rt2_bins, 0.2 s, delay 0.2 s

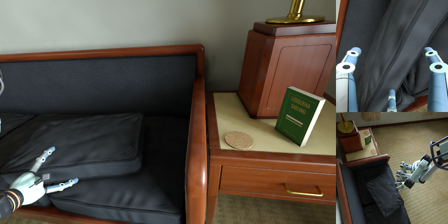R 99 379 488, 60 71 -37, -22 -30 -93, 142, tips 0 -82 147, 71 41 147, -71 41 147. Camera 228 -232 966, 46 72 -52, 81 -58 -8

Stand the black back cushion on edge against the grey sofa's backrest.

0 127 129 118 132 127 126 0 128 128 128 128 128 128 128 128 128
